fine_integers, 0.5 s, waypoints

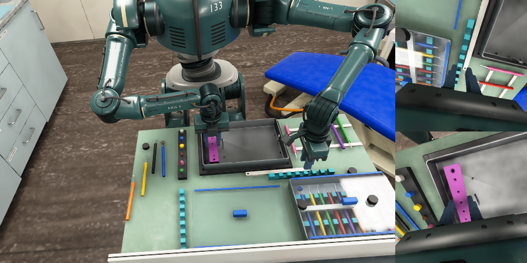R 316 20 890, 0 -1 -100, 0 100 -1, 30. L 454 296 924, -1 0 -100, -100 -1 1, 22. Base. Camera 979 5 1647, -69 -3 -72, 4 100 -8
31559,2002,88994,11,-31394,100,2950,45416,29618,92431,22273,-22107,-82,2155,0,0,0

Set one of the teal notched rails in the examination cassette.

31617,1622,88760,10,-31403,92,0,45533,29456,91428,22274,-22106,-83,2155,-7,2,-1
